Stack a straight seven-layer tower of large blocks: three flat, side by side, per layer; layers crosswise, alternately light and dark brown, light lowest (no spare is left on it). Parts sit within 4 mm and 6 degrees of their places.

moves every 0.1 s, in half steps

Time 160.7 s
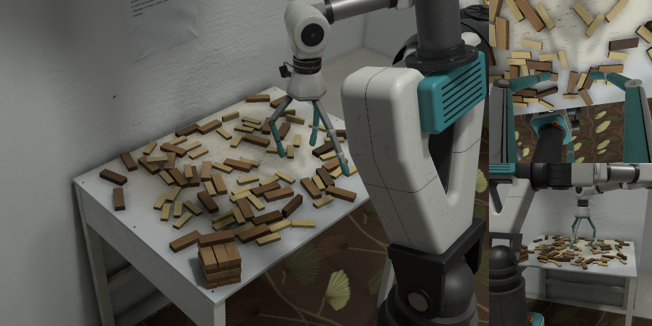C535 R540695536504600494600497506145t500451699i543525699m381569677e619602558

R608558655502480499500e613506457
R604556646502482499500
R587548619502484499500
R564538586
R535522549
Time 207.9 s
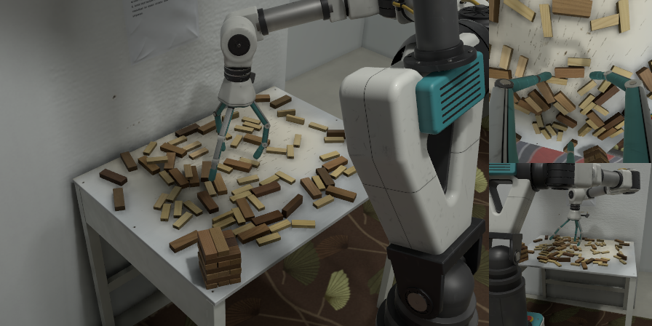C535 R498705545498600493561496421145t500451700i543525699m381569677e586611561

hold
hold
R499510498
R499522498
R499536498
R499544498
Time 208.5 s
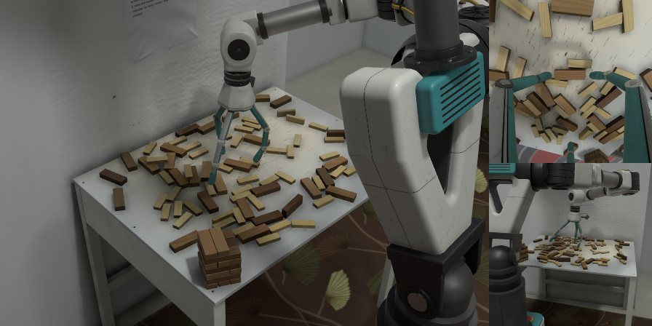C535 R498709546498600493561496421145t500451700i543525699m381569677e586612561

R499540498
R501532497
R501520497
hold
hold
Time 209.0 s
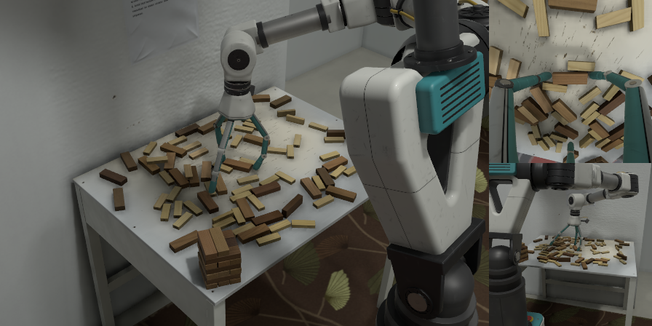C535 R498714545498600493561496421145t500451700i543525699m381569677e585615560

hold
hold
Rt500505500i496498500
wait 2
Ri498499500
Rt500501499i497498500
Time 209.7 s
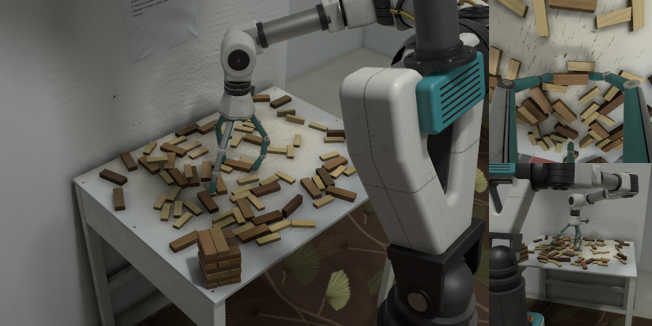C535 R498714545498600494561496421140t500455700i540523699m381569677e585615560

Rt500502499i496497500
Rt500502499i496496500
Rt500503499i496495500
Ri497495500
Rt500504501i498495500
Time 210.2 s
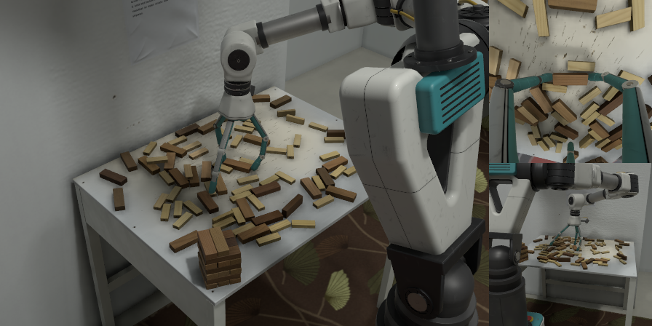C535 R498714545498600494561496421139t500455699i538522700m381569677e585615560

Ri499495499
hold
hold
R499464498
R500426496500498500500
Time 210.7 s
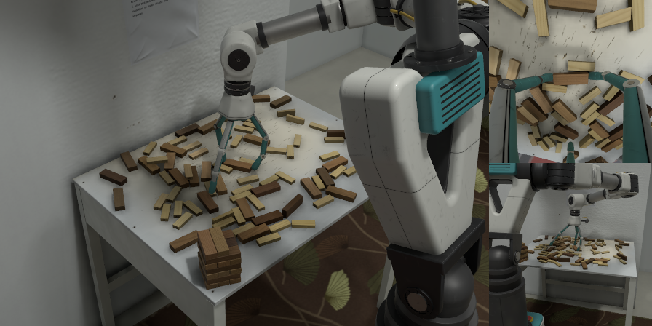C535 R498713545498600493561496421139t500456700i540522699m381569677e585614560

R500388484500488500500
R502376462500474500500e508444507
R504388427500450500500
R507412394500426500500
R510446370500408500500
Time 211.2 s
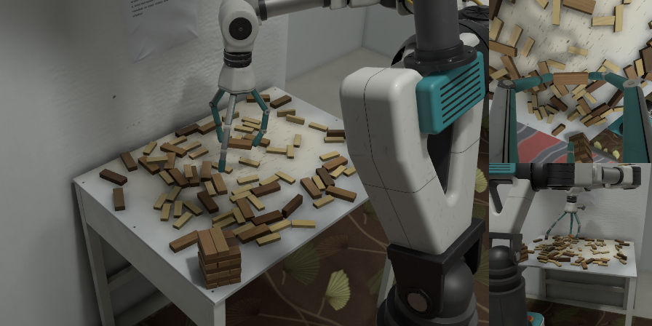C535 R499692537498600493577497436139t500456700i540522699m381569677e586605562

R510474358499396498500
R511492356499392498500
R508498355499392498500e428500489
R507500358500392500500e419498484
R508500359500392500500e412498479
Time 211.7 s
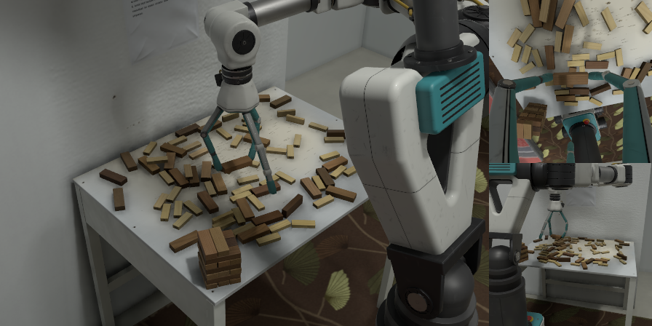C535 R501689509503600494600497502139t500456700i540522699m381569677e573604560

R508502362500390500500e404502474
R504502364499392498500e399504468
R501502366499392498500e392504460
R499500367497392499500e389502450
R496502370498394501500
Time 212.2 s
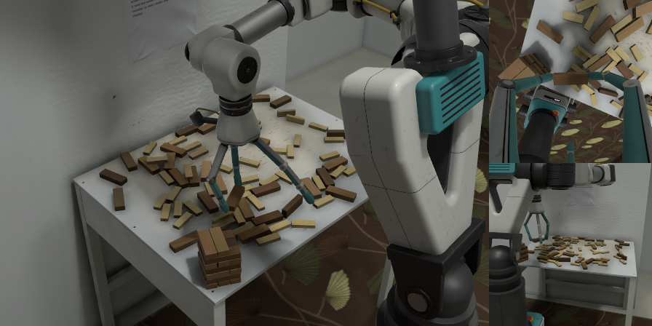C535 R502689483507600498572496569139t500456700i540522699m381569677e552604553

R496502378498400501500
R496502400500418500500
R497500427500440500500
R497500456500466500500
hold
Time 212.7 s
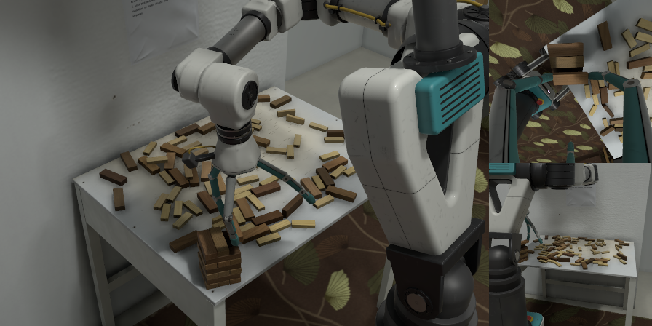C535 R501689465507600502527496596139t500456700i540522699m381569677e535604542

R500502491498494501500
hold
hold
hold
R499508498502504499500
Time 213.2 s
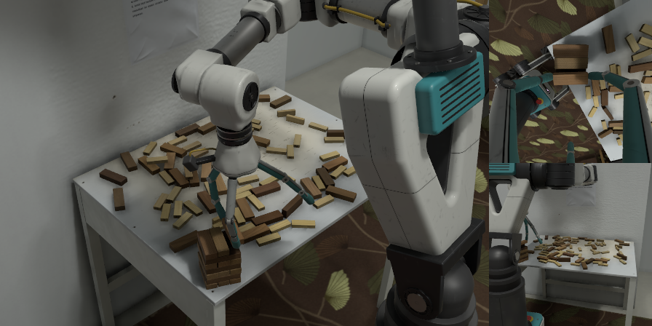C535 R501689464506600501524497597139t500456700i540522699m381569677e535604542

R499516498502506499500
R499524498
R499528498
R498526496
R496520497
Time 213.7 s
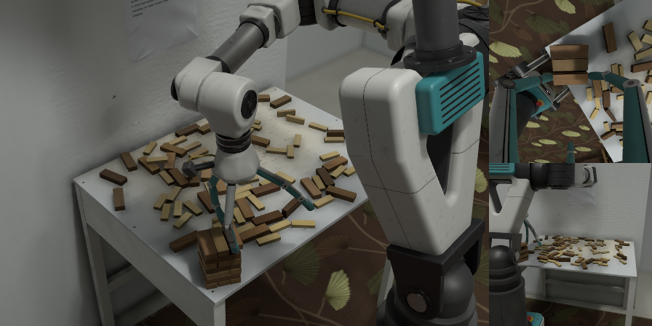C535 R501693464507600502526497596139t500456700i540522699m381569677e534606542

hold
R498506496
hold
hold
hold
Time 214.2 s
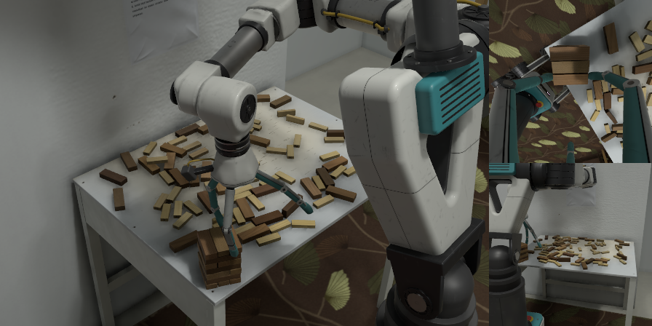C535 R501694464507600502526496596139t500456700i540522699m381569677e534607541

Rt500491500i503502500
Rt500485499i505503500
Rt500484499i506504500
Rt500499500i501501500
Rt500508500i498500500
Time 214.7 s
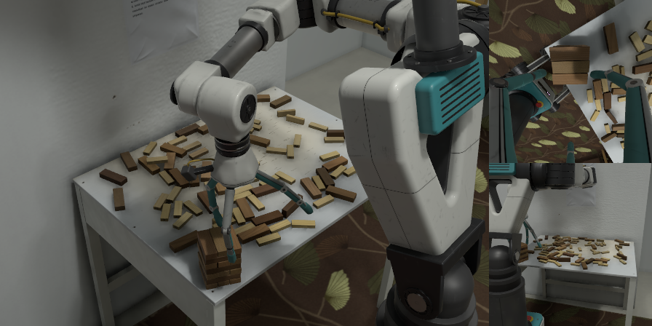C535 R501694464507600502526497596153t500441699i545525699m381569677e534607541

Rt500509500
Rt500505500
hold
hold
Rt500501500
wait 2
R499488498t500482500i515509500m557467523
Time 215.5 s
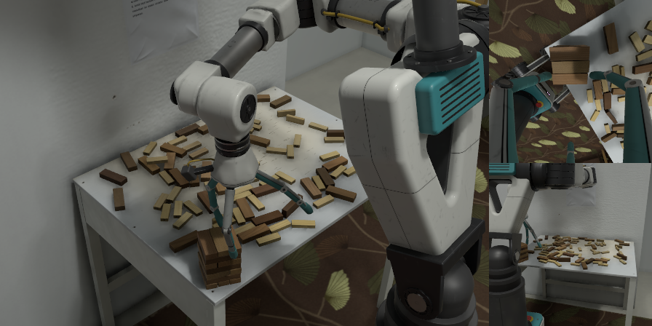C535 R501694464507600502526497596145t500451700i543525699m381569677e534607541

R499470498t500477500i520512500m552469523
R499440498t500477500i521512500m536479512
R504416498t500482500i516509500m501499501
R517394498t500483500i514508500m491505500
R538384498t500484500i514508500m487507500e523430517
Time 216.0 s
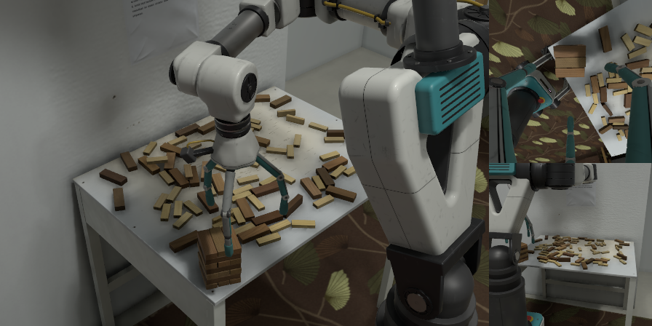C535 R501682464507600502526497596157t500415700i573542700m427542700e534601542

R558386498t500489500i510506500m490506500
R572398500
R570422499
R559446500
R538470500
